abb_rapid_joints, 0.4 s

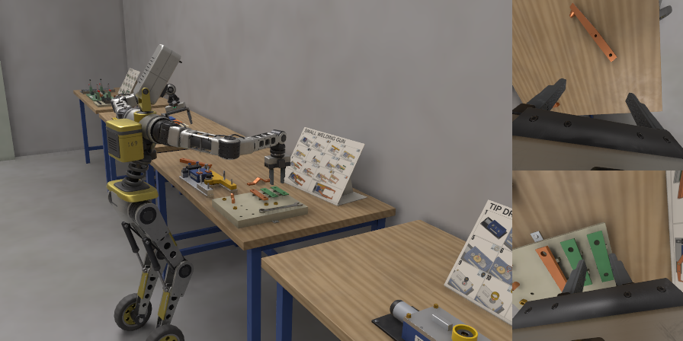R joints 77 70 -78 82 -94 89 -66, 453 -457 938, 0 1 -100, 98 -22 0, 42. L joints 101 78 -86 100 -80 90 -105, 434 383 1060, 19 -17 -97, -76 60 -26, 110. Torso joints 419. Base. Camera -924 -2087 1664, 58 76 -30, 79 -61 0
T_ROB_R: MoveAbsJ [77.1,70.2,-77.7,82.0,-94.0,89.5,-66.0], vmax, fine, tool0;
T_ROB_R: g_MoveTo 42.5;
T_ROB_L: MoveAbsJ [101.1,78.0,-86.2,100.1,-80.1,89.9,-105.0], vmax, fine, tool0;
T_ROB_L: g_MoveTo 110.0;
Set_torso [419.2];
Set_base [0.0,0.0,0.0];

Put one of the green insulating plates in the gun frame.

T_ROB_R: MoveAbsJ [77.0,69.7,-77.6,78.6,-94.5,89.3,-71.8], vmax, fine, tool0;
